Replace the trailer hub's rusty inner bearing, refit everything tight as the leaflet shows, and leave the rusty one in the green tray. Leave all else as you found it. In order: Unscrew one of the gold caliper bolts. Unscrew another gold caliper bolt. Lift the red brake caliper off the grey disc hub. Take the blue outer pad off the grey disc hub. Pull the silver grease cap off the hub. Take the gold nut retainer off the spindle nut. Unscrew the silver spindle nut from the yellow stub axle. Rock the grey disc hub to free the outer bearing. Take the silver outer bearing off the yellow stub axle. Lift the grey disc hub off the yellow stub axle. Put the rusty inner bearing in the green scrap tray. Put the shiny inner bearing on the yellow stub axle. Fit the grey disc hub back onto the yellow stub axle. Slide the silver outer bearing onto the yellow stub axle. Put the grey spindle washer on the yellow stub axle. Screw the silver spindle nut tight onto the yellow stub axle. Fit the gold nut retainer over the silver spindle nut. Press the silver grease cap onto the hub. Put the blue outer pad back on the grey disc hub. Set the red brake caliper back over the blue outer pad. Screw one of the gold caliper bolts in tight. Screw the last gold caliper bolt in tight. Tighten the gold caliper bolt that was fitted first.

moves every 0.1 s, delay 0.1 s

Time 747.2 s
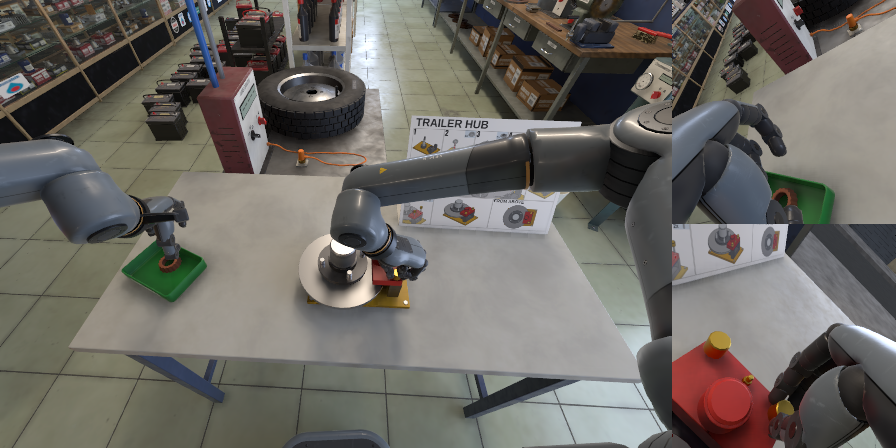C548 R534631332501600500599499512009t514533623i524557624m506560624r486543557e585545310 L423614338500600500529500404029t518484608i527422609m506456575r487460566e380526252 E498549

hold
R500500499500502501500
R500500500500515500500
R500500500499527500500
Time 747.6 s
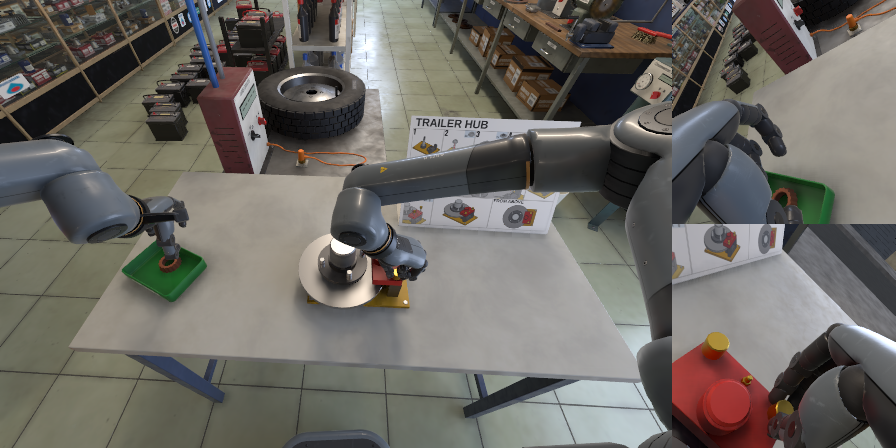C548 R534631332500600500600500502009t514533623i524557624m506560624r486543557e584546311 L423614338500600500529500404029t518484608i527422609m506456575r487460566e379526252 E498549

R500500500500520500500
R500500500500507501500
hold
hold
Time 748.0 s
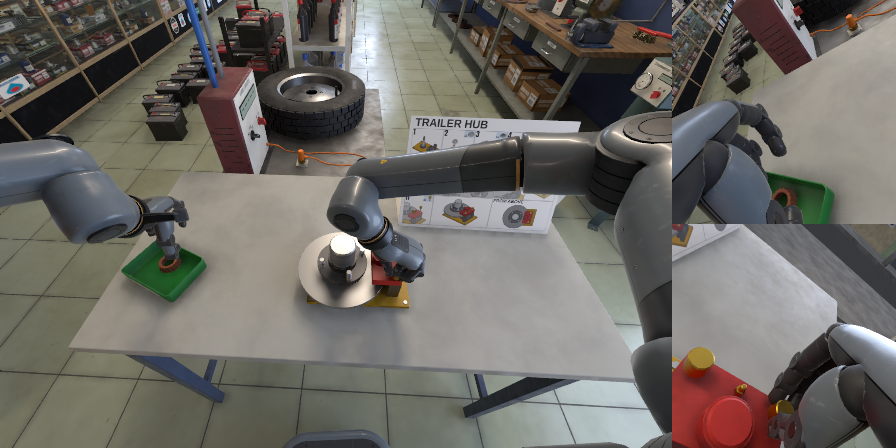C548 R534631332500600500599500484009t514533623i524557624m506560624r486543557e584548311 L423614338500600500529500404029t518484608i527422609m506456575r487460566e379526252 E498549

R500501499500515500500t514550465e497498501
R500500499500529500500e495499502
R500500500500521500500
hold
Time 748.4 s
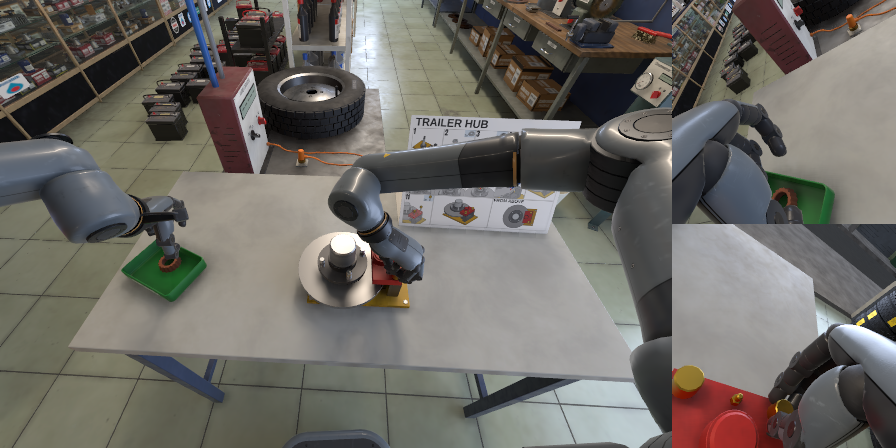C548 R534631332501600500591499458009t515533622i524558625m506560624r486543557e583548311 L423614338500600500529500404029t518484608i527422609m506456575r487460566e380526252 E498549

hold
hold
R500500500500516500500
R500500500500529500500
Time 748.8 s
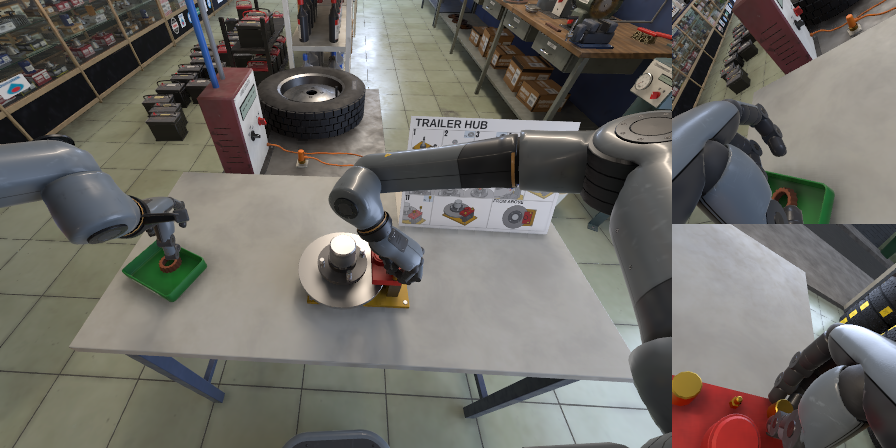C548 R535631332501600500586500449009t516533622i524558625m506560624r486543557e583549312 L423614338500600500529500404029t518484608i527422609m506456575r487460566e380526252 E498549

R500500500500521501500
R500500500500507501500
hold
hold
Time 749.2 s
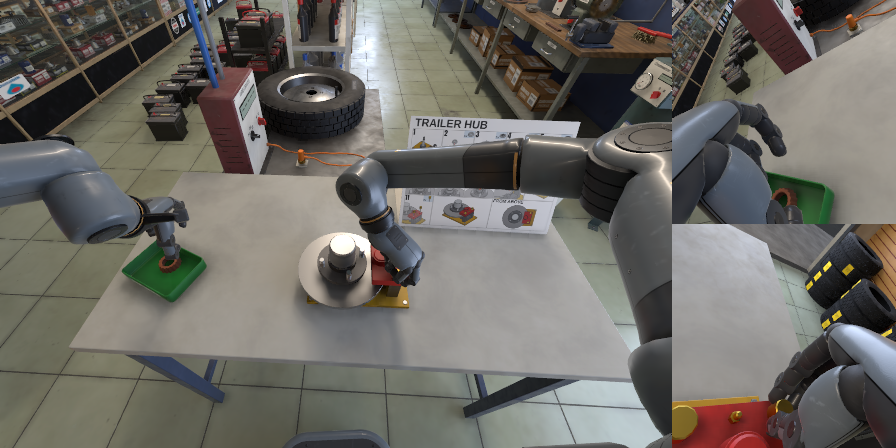C548 R534631332500600500575500434009t515533622i524558625m506560624r486543557e584551311 L423614338500600500529500404029t518484608i527422609m506456575r487460566e379526252 E498549

R500500500500516500500t514550466m500472482
R500500500500529500500
R500500501500521500500
hold
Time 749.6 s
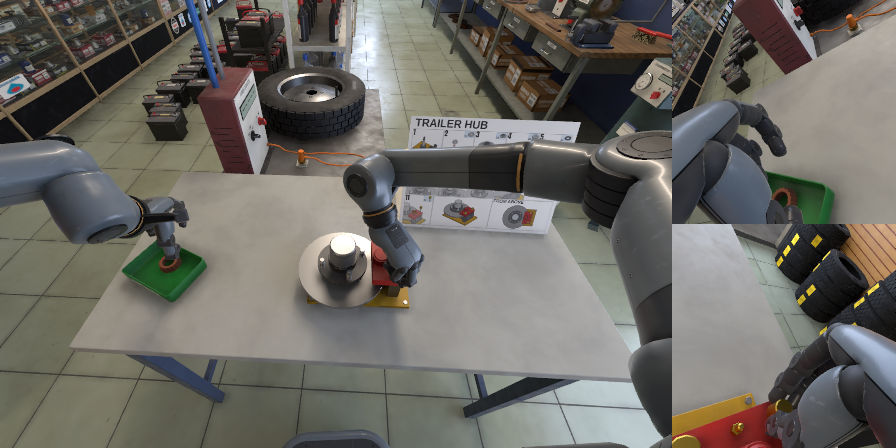C548 R534631332501600499555499417009t516533623i524558625m506560624r486543557e586553310 L423614338500600500529500404029t518484608i527422609m506456575r487460566e379526252 E498549

hold
R499500501501501501500
hold
hold
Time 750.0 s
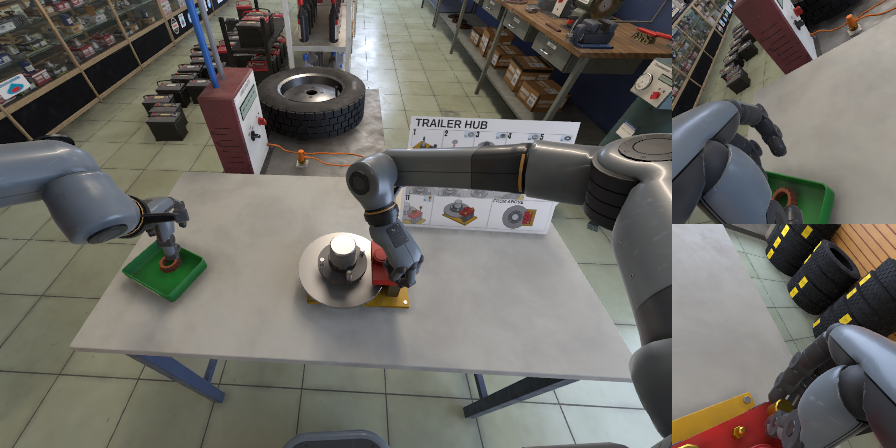C548 R535631332500600500554500416009t516533623i524558625m506560624r486543557e586553310 L423614338500600500529500404029t518484608i527422609m506456575r487460566e379527252 E498549

R500500501500512500500
R500500501500524500500
R500500501500528500500
R500500501500526500500
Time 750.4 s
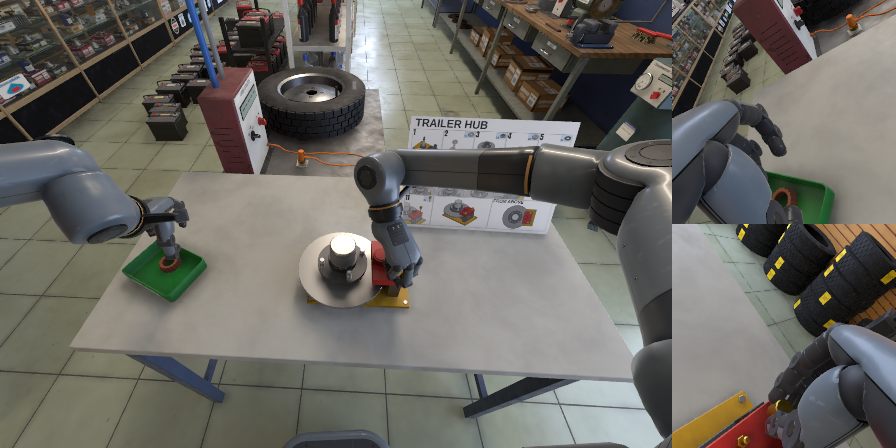C548 R535631332501600499529499404000t526541621i524555624m506560624r486543557e590555308 L423614338500600500529500404029t518484608i527422609m506456575r487460566e379526252 E498549

R497500501501516501500t502540472m500471480
Rt498532475i497469484m500476485
Rt499532475
Rm500478486
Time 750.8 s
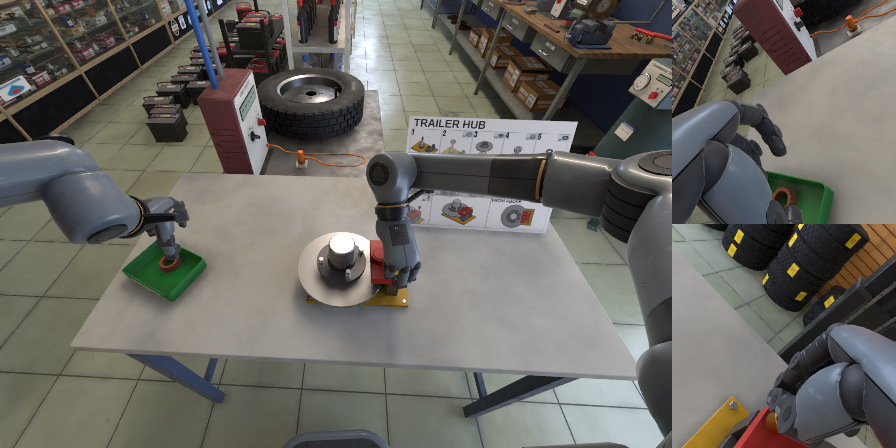C548 R535632331501600499516499401000t525553616i525559625m506553622r486543557e592556308 L423614339500600500529500404029t518484608i527422609m506456575r487460566e379527253 E498549

Rt501530477i497468484m500478486
Rt499519487i498474488m500486491r500499502
Rt495494502i499492496m500501499r500498506
Rt493475507i501505499m500513502r500498508
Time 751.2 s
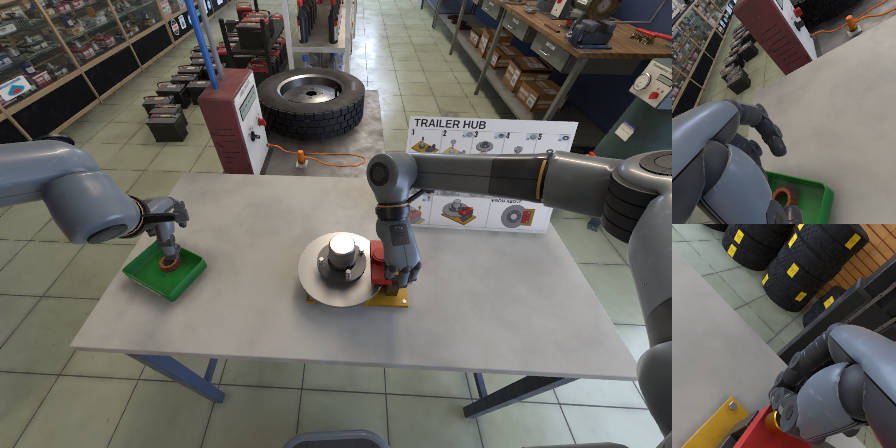C548 R535631331501600499516499401000t524554616i525561625m506553622r487541559e592556308 L423614339500600500529500404029t518484608i527422609m506456575r487460566e379527253 E498549

Rt493473507i501506499m500514502r500498507
Rt491468509m500513502r500500504
Rt490462510i500501500m500504501
Rt489457510
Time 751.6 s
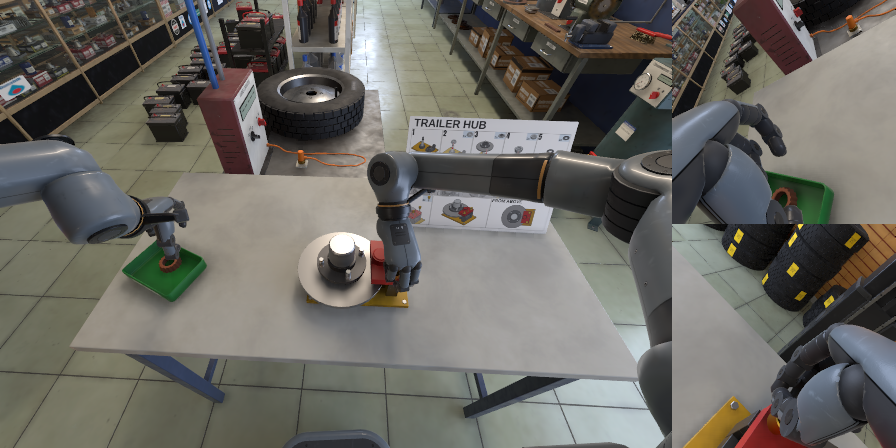C548 R535631331501600499516499401000t523553615i525567625m506568625r487540566e592556308 L423614339500600500529500404029t518484608i527422609m506456575r487460566e379527253 E498549

Rt488452509
Rt487448507m500499500
Rt486446506
Rt486447505
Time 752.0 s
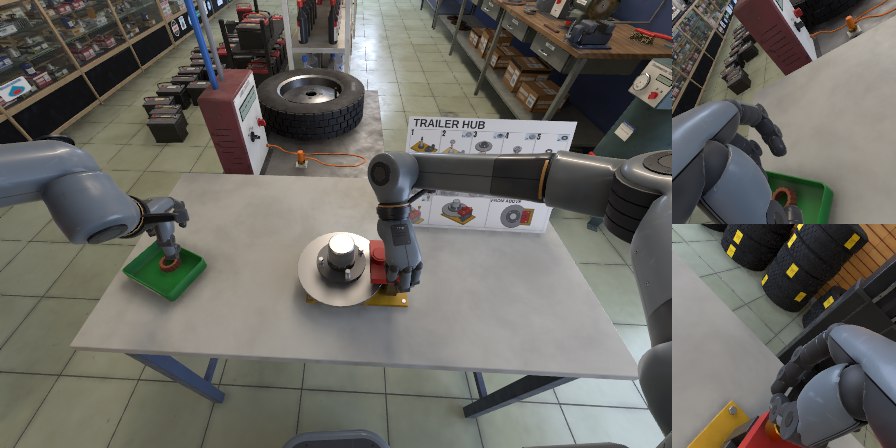C548 R535631331501600499516499401002t522548617i525566625m506567625r487540566e592556308 L423614339500600501529501404029t518484608i527422609m506456575r487460566e379527254 E498549

Rt486448505
hold
R494501510t486448505
R496500506
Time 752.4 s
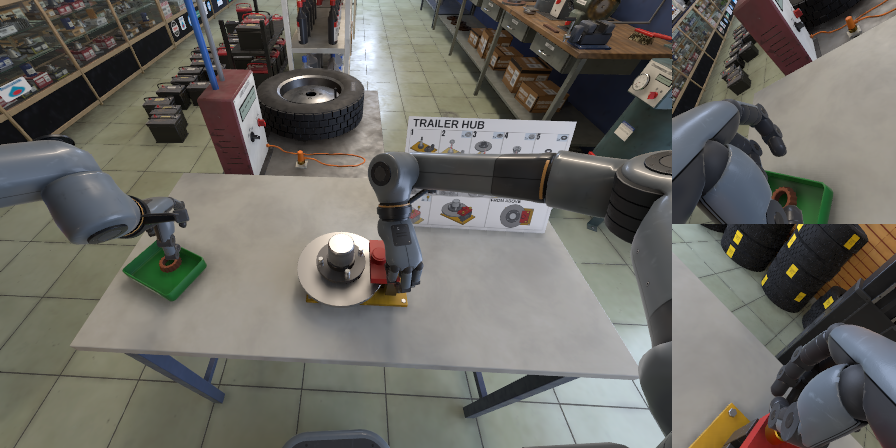C548 R536631330501600499516499401005t521545618i525566625m506567625r487540566e592556308 L423614339500600501529501404029t518484608i527422609m506456575r487460566e379527254 E498549

R497497504t486448503
R497494505t486450501 L497503504
R496489507t487453500
R494486509e500489501
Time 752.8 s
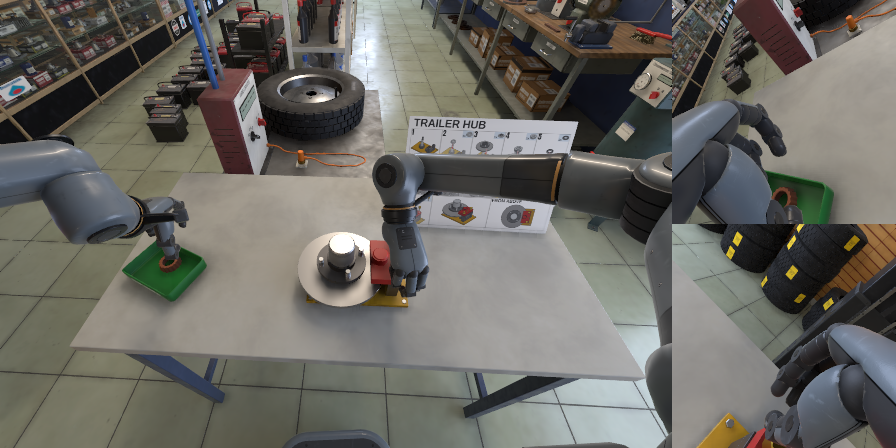C548 R537627329500600500515500401042t512508624i525566625m506567625r487540566e595553305 L422614338500600500529500404029t518484608i527422609m506456575r487460566e378527253 E498549

R496493502t499501500 L498502502
R500496499500500500500t508525502
Rt509528501 L503498499
R504500498t506519499 L504498500
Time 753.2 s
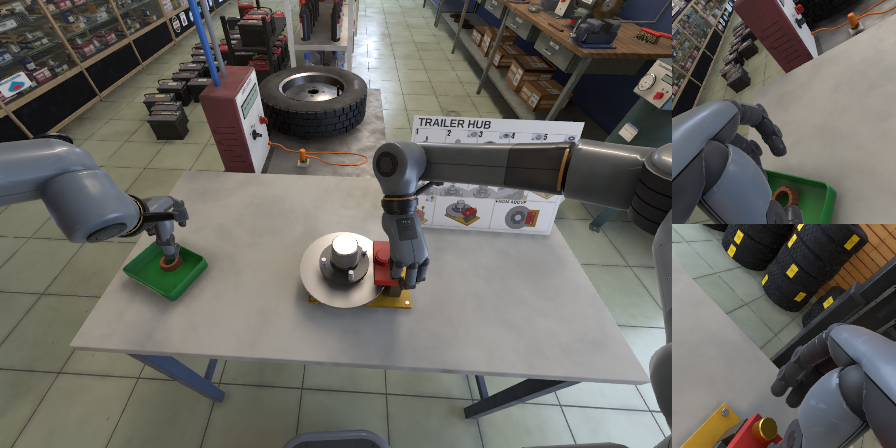C548 R537625328500600500515500401032t514518625i525566625m506567625r487540566e596551305 L423614339500600500529500404029t518484608i527422609m506456575r487460566e380526252 E498549

hold
R499501501500497500500i500501500m500501500
R498500502500480500500 L498501500
R498500502501462500500
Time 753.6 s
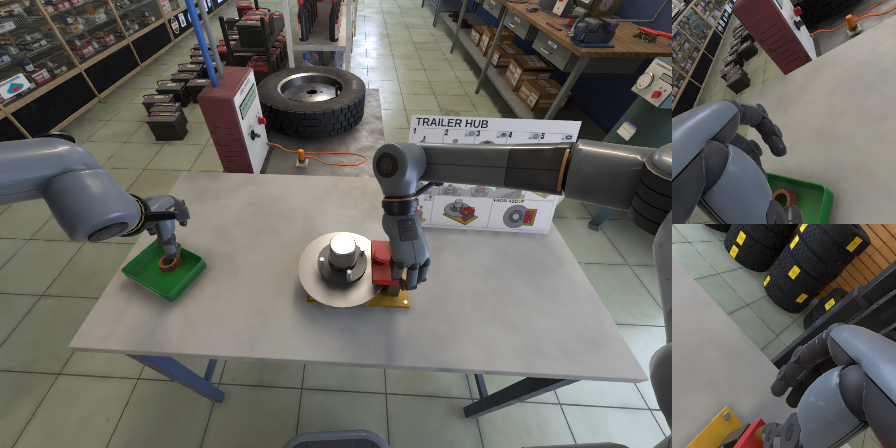C548 R537625328500600500528500404024t517526623i525567625m506567625r487540566e594551306 L423614339500600500529500404029t518484608i527422609m506456575r487460566e380526252 E498549

R497500502501454500500 L499500499
R496499503500452500500 L499500499
R497499503500452500500e480476508
R498500502501453500500
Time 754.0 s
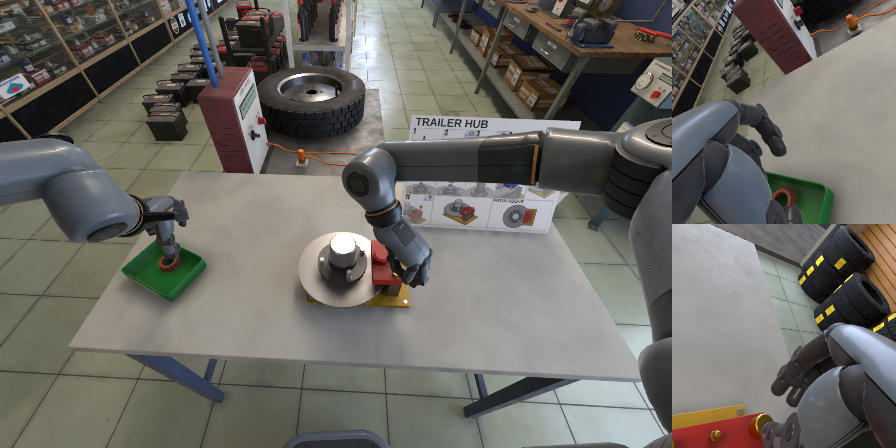C548 R536625330500600500583500445025t517526623i525567625m506568625r487540566e586545310 L423614338500600500529500404029t518484608i527422609m506456575r487460566e379526252 E498549

R498499502501452500500
R498499501500453500500
R499499502500454500500e502481496
R498500502501453500500
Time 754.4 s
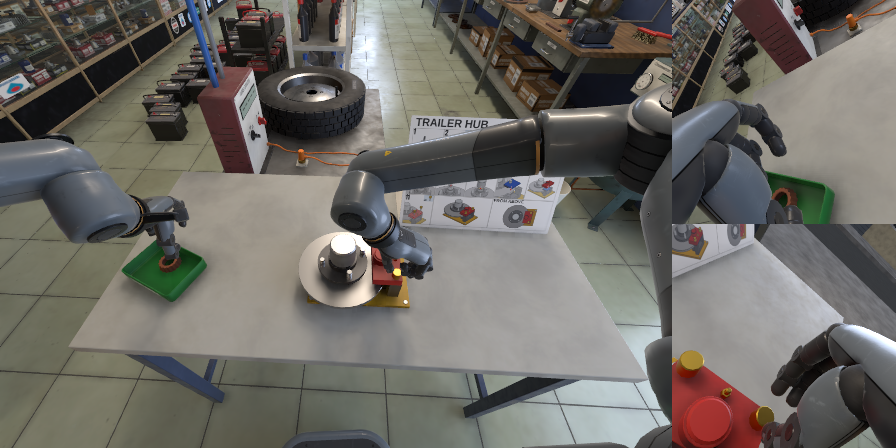C548 R535625331500600500599500513025t517526623i525567625m506568625r487540566e585537309 L423614338500600500529500404029t518484608i527422609m506456575r487460566e380526252 E498549

R498501502501453501500
R498502501500457501500
R499505500500474500500
R500510500
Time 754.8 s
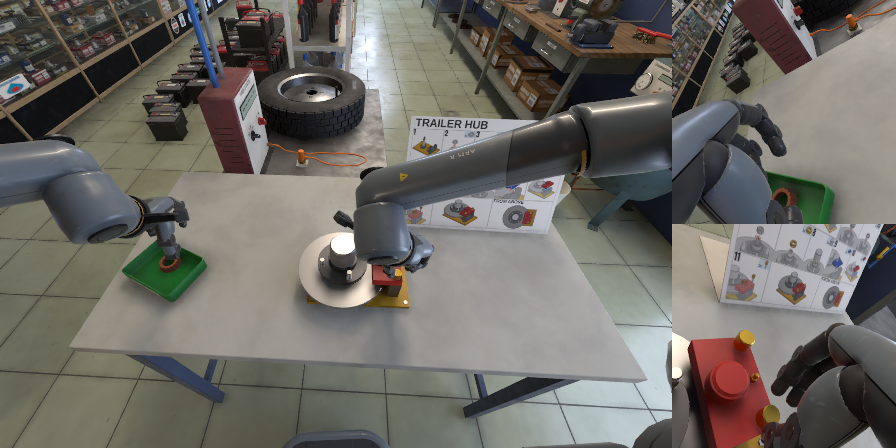C548 R534627332500600500575500566025t517526623i525567625m506568625r487540566e590532306 L423614339500600500529500404029t518484608i527422609m506456575r487460566e379526252 E498549

R500513500500499500500
R500511501
R500506500
R500502499
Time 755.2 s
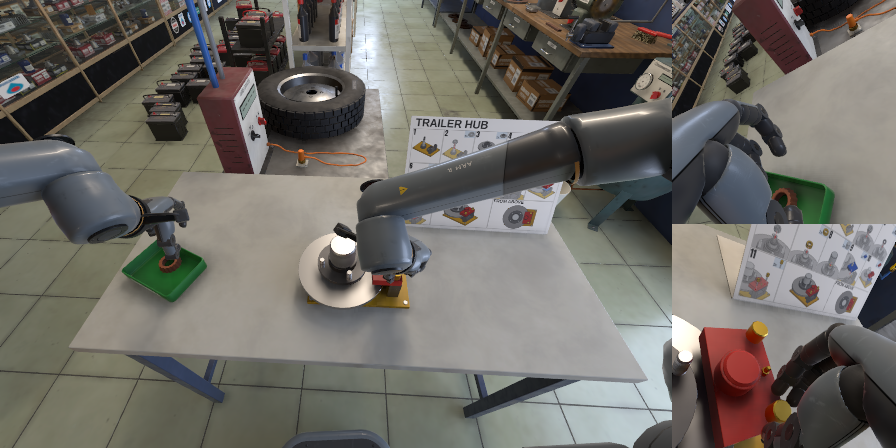C548 R535631332500600500574500567025t517526623i525567625m506568625r487540566e589534306 L423614338500600500529500404029t518484608i527422609m506456575r487460566e380526252 E498549

hold
hold
Rt500502500i500497500m500497500 L500500500
Rt500504500i500495500m500494500
Ri499495500
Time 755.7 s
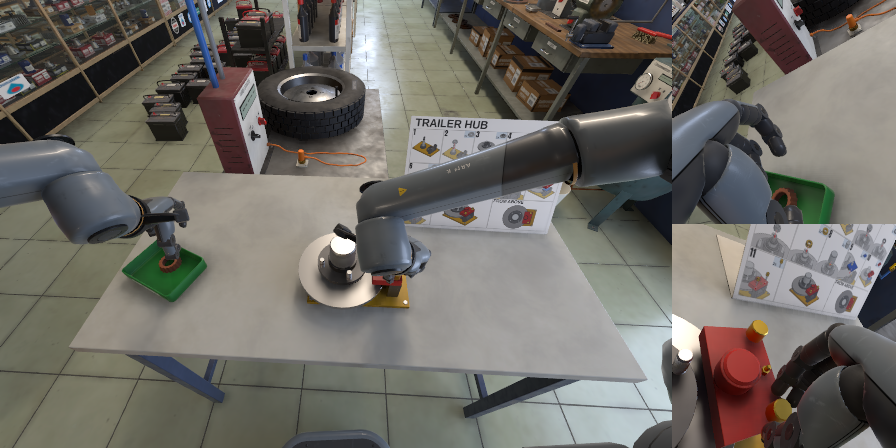C548 R535631332500600500574500567021t517528623i525566625m506565625r487540566e589534307 L423614338500600500529500404029t518484608i527422609m506456575r487460566e380526252 E498549

Rt500504500i500500499m500494499
Rt500504501i500502500m500494500
Rt500499500m500497500
Rt501504499i500495500m500498499
Rt501512496i499492498m500495497r500500497
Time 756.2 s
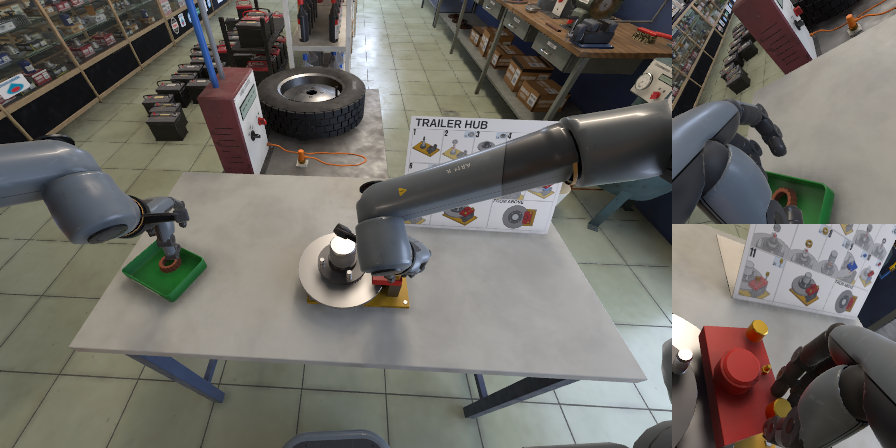C548 R534631332500600500574500567016t517530624i525566625m506560625r487540566e589534307 L423614338500600500529500404029t518484608i527422609m506456575r487460566e379526252 E498549

Rt502519493i499490497m500492495
Rt501515495i500495499m500493497r500500497
Rt501511496i500497499m500495497r500500497
Rm500495498r500500497
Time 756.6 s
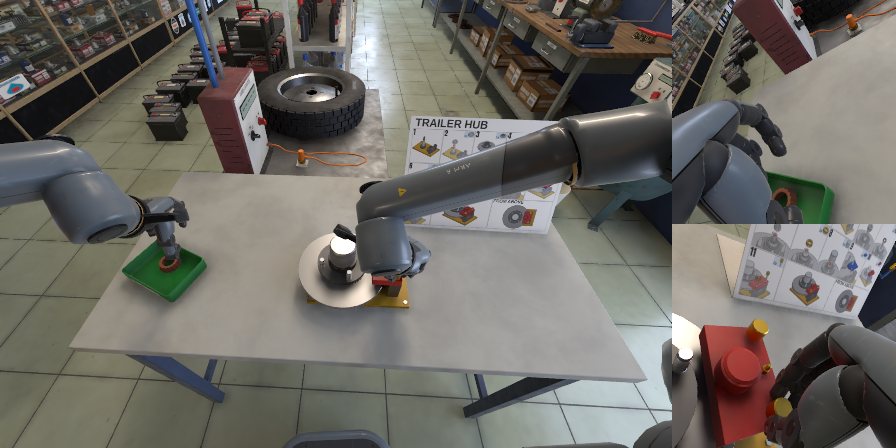C548 R534631332500600500574500567011t517532623i525561624m506559624r487540563e589535307 L423614338500600500529500404029t518484608i527422609m506456575r487460566e380526252 E498549

Rr500500497
Rr500500497
hold
Rr500501498
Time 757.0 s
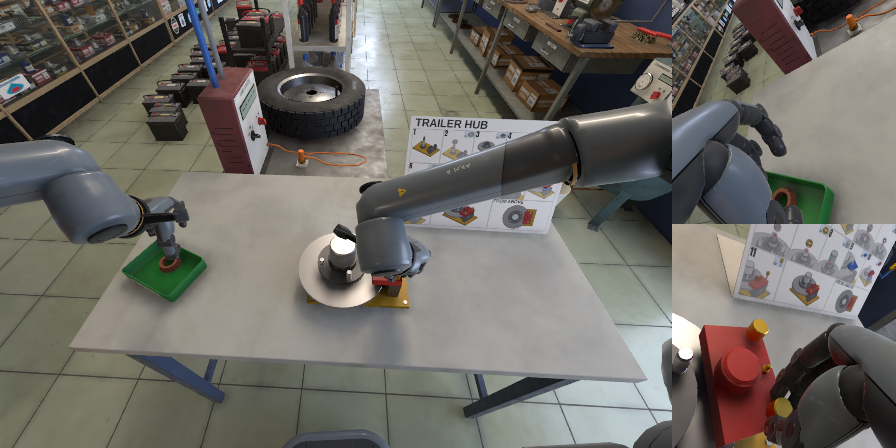C548 R534631332500600500574500567012t517532623i525562624m506560624r487540559e589535307 L423614338500600500529500404029t518484608i527422609m506456575r487460566e379526252 E498549

hold
hold
R500499501r500501499
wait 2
Rt503521492i499492497m500490495
Rt505534484i499485494m500484491
Rt506540479i498481493m500481489
Ri498481493m500480489
R501499501t507540479m500479489
Rt507540478
R501500501500503500500
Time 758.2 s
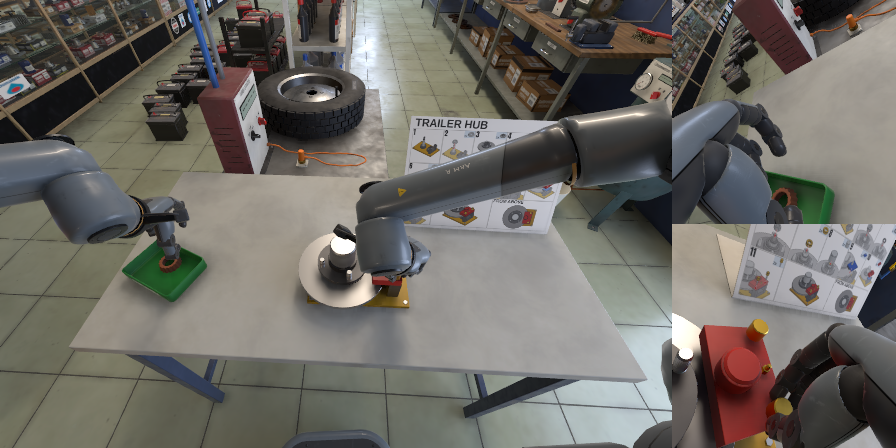C548 R535631332500600500574500567010t516533623i525560624m506559624r487542557e589535307 L423614338500600500529500404029t518484608i527422609m506456575r487460566e380526252 E498549

R500500501500514500500
R500500502500523500500
R501500501500518500500
hold
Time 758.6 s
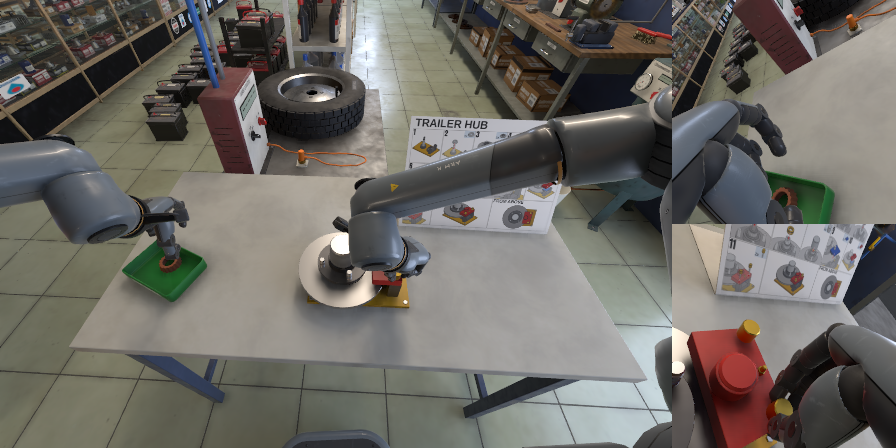C548 R534631332500600500587499549010t513533622i525559624m506559625r487542557e586537309 L423614338500600500529500404029t518484608i527422609m506456575r487460566e380526252 E498549

hold
R501500500
R501500500499503501500t512541478m500478488r500501499
R501500501499514500500
